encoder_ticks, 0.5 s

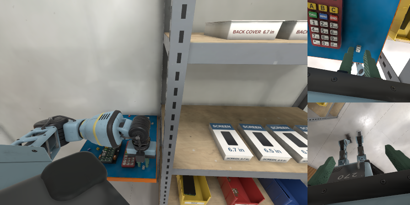R joints 121 31 -52 129 -52 115 -69, 263 -141 358, 0 0 -100, 0 -100 0, 110. L joints 62 62 -54 126 -111 95 -91, 374 295 33, 0 -1 -100, 56 -83 1, 23. Torso joints 457. Base. Head 39 32. Camera 152 57 546, 66 54 -52, 63 -78 0
3423,2396,1456,3517,1454,3362,1257,110,2750,2754,1438,3478,782,3126,1018,23,457,0,0,2048,2492,2407

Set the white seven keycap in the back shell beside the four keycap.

3422,2397,1456,3517,1454,3362,1257,110,2733,2754,1430,3469,762,3105,1011,23,457,0,0,2048,2491,2407
